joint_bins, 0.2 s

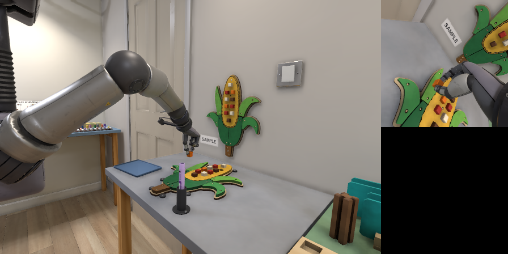R joints 135 26 38 89 -73 -39 44, 602 -91 83, -1 0 -100, 99 15 0, 5, tips 13 27 104, 14 51 105, 6 38 53, -9 36 47. Torso joints 607. Base. Camera 99 -676 286, 65 75 -13, 76 -65 2

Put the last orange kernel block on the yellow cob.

110 133 131 94 139 122 104 0 128 128 128 128 128 128 128 128 128 128 128 128 128 128 128 128
